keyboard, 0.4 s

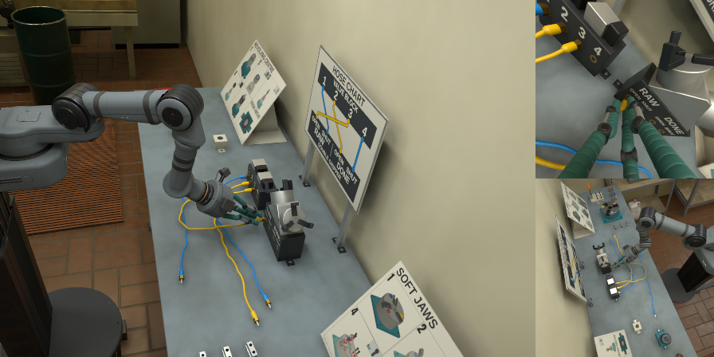R 67 968 980, 76 61 24, 58 -79 18, 16. Base. Camera 1025, 7 63 77, 99 -11 0

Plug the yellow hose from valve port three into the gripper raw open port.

> d8 r1 w2 x16
